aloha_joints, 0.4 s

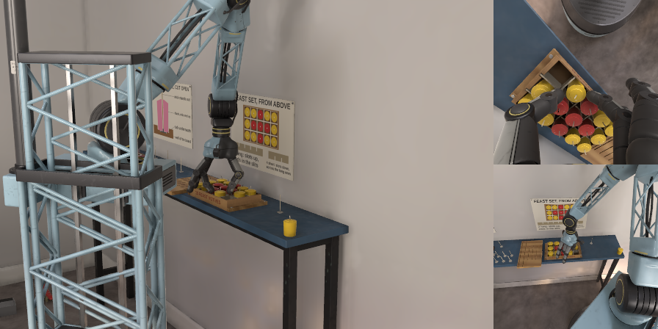R joints 54 38 44 129 -49 33 -67, 530 -136 62, -1 2 -100, -8 100 2, 41, tips 0 -33 176, 30 97 175, 0 31 178, -30 97 176. Torso joints 495. Camera -1497 -779 609, 94 26 -22, 26 -97 0
[0.937, 0.657, 0.764, 2.251, -0.854, 0.569, -1.165, 0.27, 0.000, -0.033, 0.176, 0.030, 0.097, 0.175, 0.000, 0.031, 0.178, -0.030, 0.097, 0.176, 0.495]

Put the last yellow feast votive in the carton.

[1.044, 0.613, 0.828, 2.274, -0.809, 0.597, -1.247, 0.30, 0.000, -0.036, 0.176, 0.030, 0.122, 0.159, 0.000, 0.034, 0.178, -0.030, 0.123, 0.158, 0.495]
